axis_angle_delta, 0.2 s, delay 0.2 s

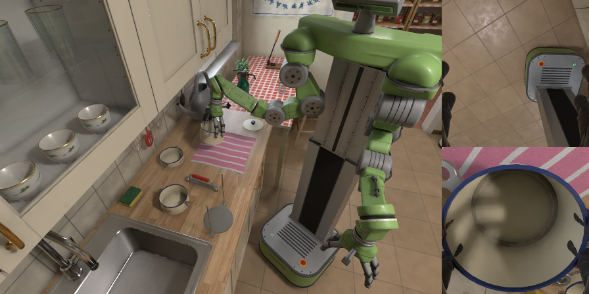R 308 -495 161, 19 -4 -98, 15 99 -1, 119, tips 19 -69 147, 18 66 147, -18 65 147, -18 -67 146. L 415 329 136, 0 0 -100, 0 -100 0, 126, tips 18 74 147, 18 -74 147, -18 -74 147, -18 74 147. Base. Camera 910 357 940, -45 -60 -66, -77 64 -5

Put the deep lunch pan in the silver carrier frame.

right position: 7.7 6.9 2.5; rotation: 0.06 -1.00 -0.05 2.0; gripper: 10.5; thumb: 0.0 1.6 0.3; index: 0.0 -3.0 0.3; middle: 0.0 -3.0 0.3; ring: 0.0 3.3 0.3
left position: 0.0 0.0 0.0; rotation: -0.73 -0.68 0.03 0.1
base: 0.0 0.0 0.0
